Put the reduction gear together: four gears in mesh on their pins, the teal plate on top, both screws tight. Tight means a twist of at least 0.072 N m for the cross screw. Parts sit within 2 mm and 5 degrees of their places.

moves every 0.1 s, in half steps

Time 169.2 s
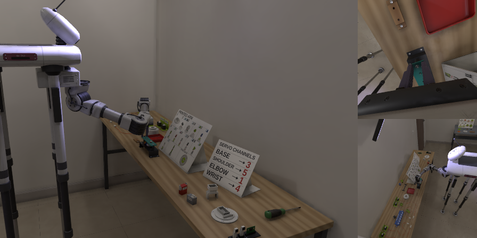C514 R446656735500600500595500531019e447609646

hold
hold
hold
hold
R500500500500452500500
R500500500500404500500
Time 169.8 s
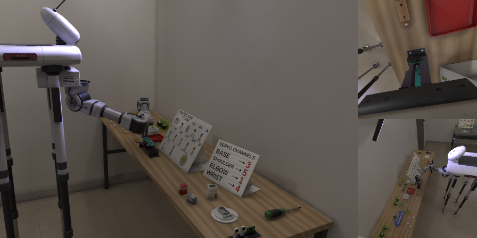C514 R446656735500600500584500554014e447608646

R500500500500388500500e506478499
R500500500500386500500
R500500500500386500500
R500500500500386500500
R500500500500386500500
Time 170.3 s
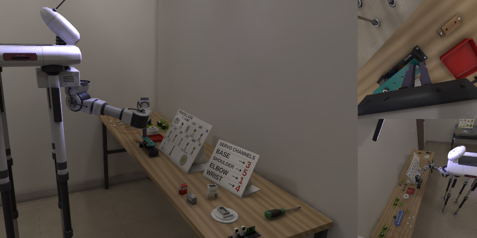C514 R446656735500600500503500600014e449601645

R500500500500386500500e504480500
R502498500500386500500
R500500500500384500500
R500500500500384500500
R500500500500386500500e502486500
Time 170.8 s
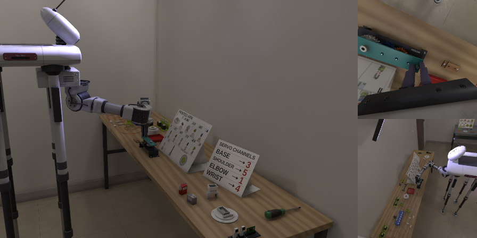C514 R446656735500600500408500540014e450594645

R500500500500386500500
R500500500500386500500
R500500500500386500500
R500500500500386500500e502486498
R500500500500386500500
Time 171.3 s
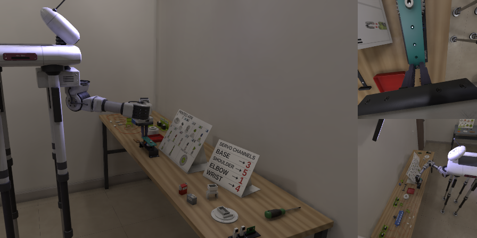C514 R446656735501600500422501438014e451590645

R500500500500386500500
R500498500500386500500e500492502
R500500500500386500500
R500500500500386500500
R500500498498386500500
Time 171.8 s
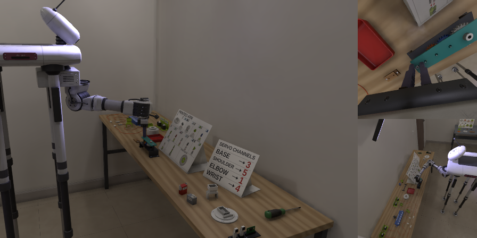C514 R446656735500600501518501402014e451586645

R500500500500386500500
R500500500500394500486e500496502
R500500500500434500500
R500500500500476500500
hold
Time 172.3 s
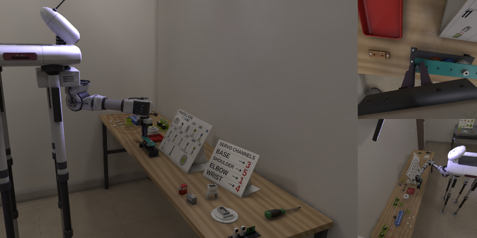C514 R446656735500600501572500431010e451585646

hold
hold
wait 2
R500500500500548500500
R500500500500596500500
R500500500500614500500
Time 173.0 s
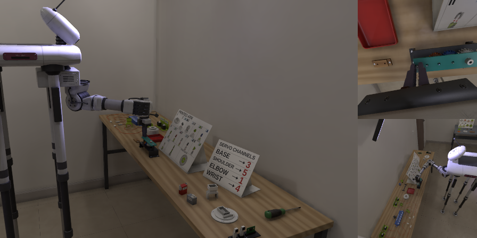C514 R446656735500600501543500410008e451585646

R500500500500614500500
R500500500500614500500e500516496
R500500500500614500500
R500500500500614500500
R500500500500614500500
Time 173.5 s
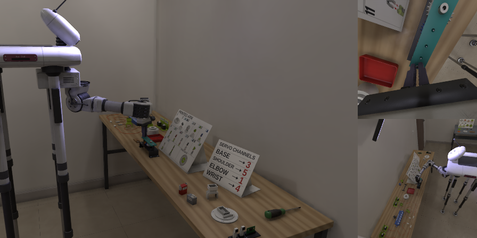C514 R446656735500600500450500413008e451588646

R500500500502614500500e497518494
R500500500502614500500
R500500500500614500500
R500500500500614500500e496522500
R500500500500614500500
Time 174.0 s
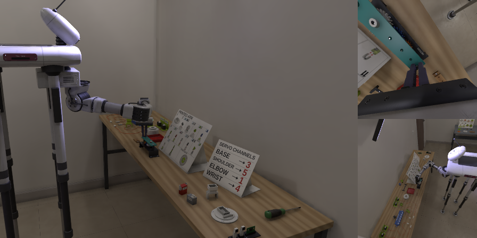C514 R446656735500600500401500514008e450593645

R502500500500614500500
R502500500500614500500
R502500500500614500500
R500500500500614500500e496524498
R500500500500614500500
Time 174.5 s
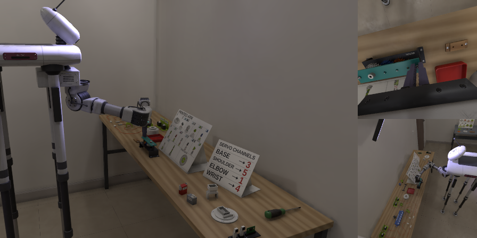C514 R446656735500600500466500594008e449599645

R500500500500614500500
R502500500500614500500
R502500500500616500500e492532503
R502498500500616500500
R500498500500614500500
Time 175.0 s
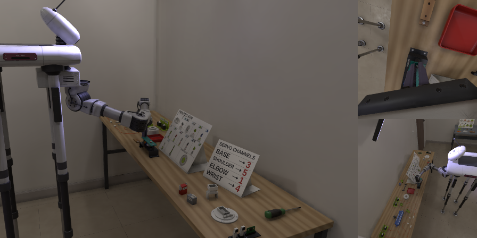C514 R446656735500600500567500574008e448606645

R500498500500606500514
R500498500500566500506
hold
R500500500500504500500
hold
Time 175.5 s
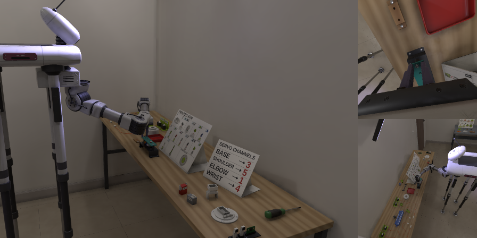C514 R446656735500600500595500532014e447609646

hold
R500500500500498500500
hold
hold
R500500500500452500500
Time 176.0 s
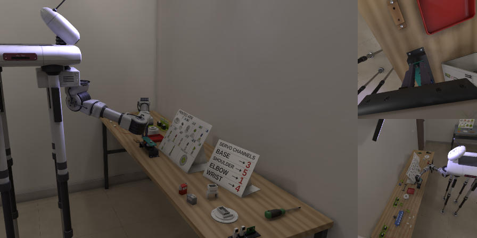C514 R447656735500600500595500532014e447609646

R500500500500404500500
R500500500500388500500
R500500500500386500500e506478499
R500500500500386498500
R500500500500386500500
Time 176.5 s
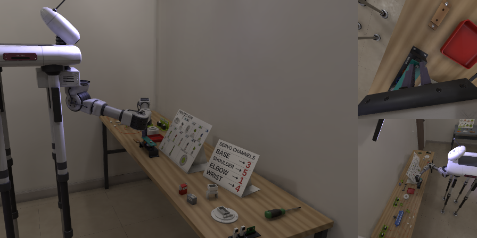C514 R446656735500600500524500597014e449602645

R500498500500386500500
R500500500500386500500
R500500500500386500500e504482498
R500500500500386500500
R500500500500386500500
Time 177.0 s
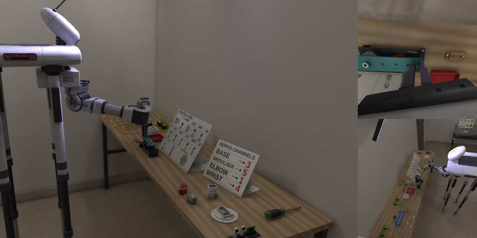C514 R446656735500600500426500567014e450596645

R500500500500386500500
R500500500500386500500e502486498
R500500500500386500500
R500500500500386500500
R500500500500386500500
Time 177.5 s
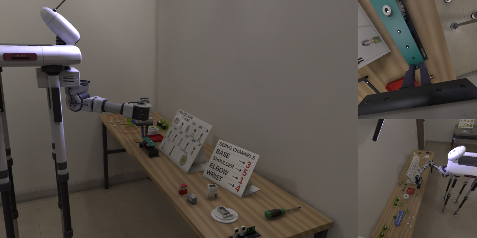C514 R446656735501600500406501466014e451590645

R500500500500386500500e500492502
R500500500500386500500
R500500500500386500500
R500500498500386500500
R500500500500386500500e500492500
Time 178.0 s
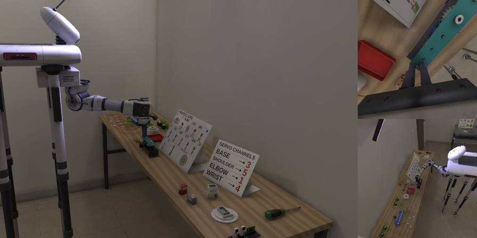C514 R446656735500600501485501401014e451586645

R500500500500386500500
R500500500500386500500
R500500500498394500486e502488502
R500500500498434500500
R500500500500476500500
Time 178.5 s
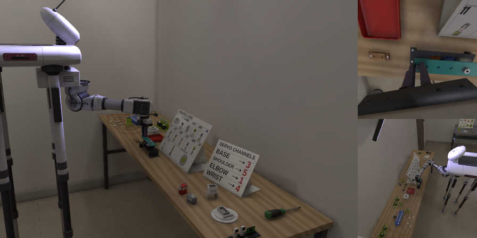C514 R446656735500600500570500429009e451584646

hold
hold
hold
hold
R502498500500548500500
R502498500500596500500
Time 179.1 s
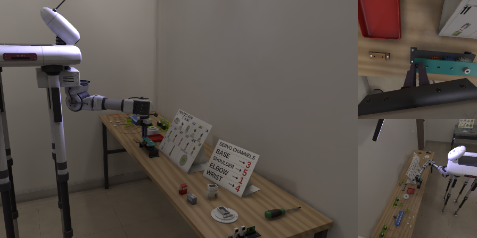C514 R446656735500600500561500421008e451584646

R502498500500614500500e498514500
R502498500500614500500
R502498500500614500500
R502498500500616500500
R502498500500616498500
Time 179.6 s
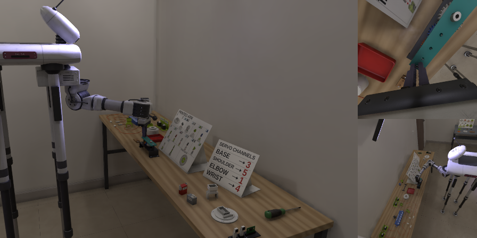C514 R446656735500600500459500409008e451588645

R502498500500614498500e500516496
R502498500500614500500
R502498500500614500500
R502498500500614498500
R502498500500614498500e498518496
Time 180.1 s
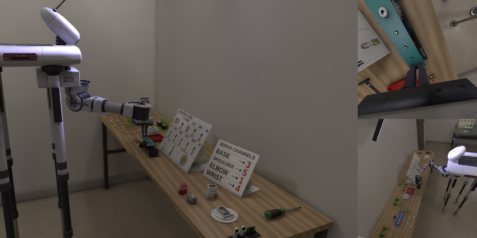C514 R446656735500600500400500493008e451591645

R502498500500614500500
R502498500500614500500
R500498500500614498500
R500498500500614498500e496524498
R500498500500614500500
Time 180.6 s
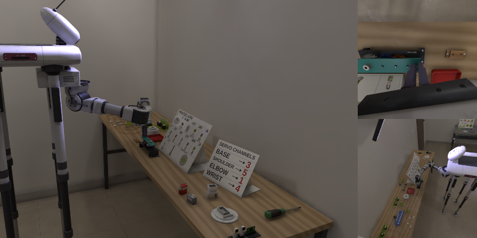C514 R446656735500600500446500584008e450597645

R500498500500616500500
R500498500500614500500
R500498500500614500500
R500498500500614500500e494528501
R500498500500614500500
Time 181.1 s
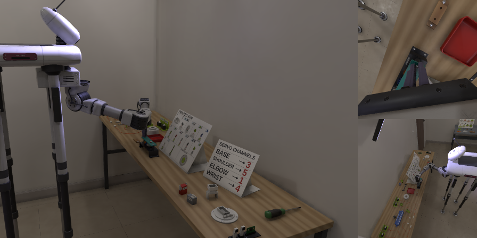C514 R446656735500600500549500587008e448604645

R500498500500616500500
R500498500500608500515
R500498502500566500506
R500500502500524500500
hold
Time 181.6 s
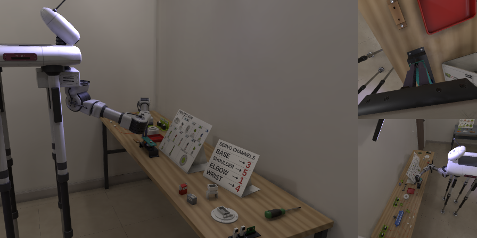C514 R446656735500600500595501532008e447608646

hold
hold
hold
hold
R500484500
R500468500
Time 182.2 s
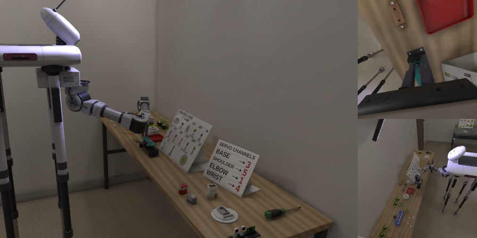C514 R446653735500600500595500532014e447608646

R500464498
R500470500
R500484500
hold
hold
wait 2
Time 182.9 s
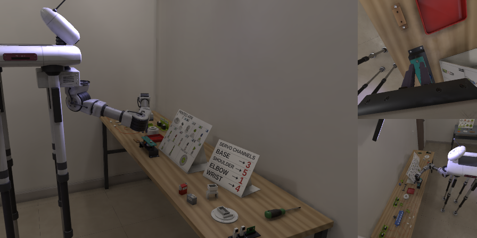C514 R446648735500600500595500532014e448605646

B500498500
B500495500
B501492500
B501491500
B501489500
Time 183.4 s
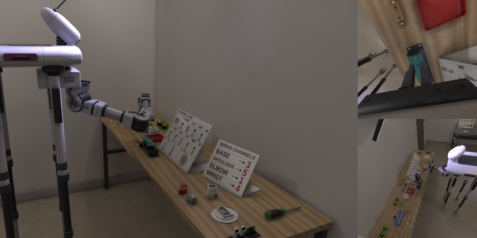C514 R448648732500600500595501532014e450605644

B501488500
B501486500
B501484500
B501481500
B502480500
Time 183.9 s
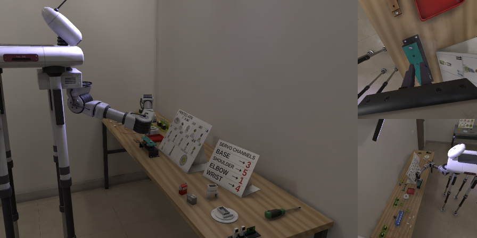C514 R453648724500600500595500532014e454605637

B502478500
B502476500
B502475500
B502473500
B502472500
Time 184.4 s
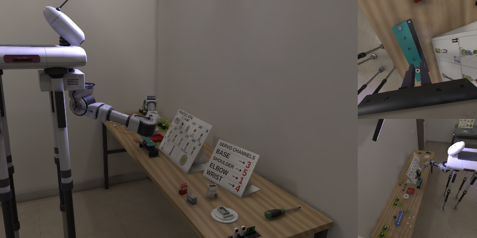C514 R460648713500600500595500532014e461605625

B502470500
B502469499
B503467500
B503466500
B503464500
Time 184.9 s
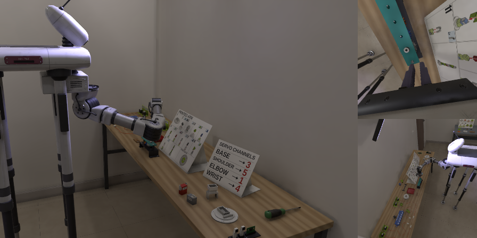C514 R469648697500600500595501532014e470605610

B503463500
B503462500
B503461500
B503460500
B503459500
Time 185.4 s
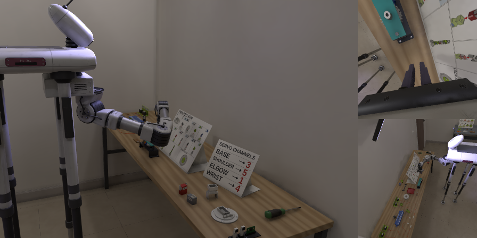C514 R480648679500600500595501532014e481605592

B503458499
B503457499
B504457500
B504456500
B503455500
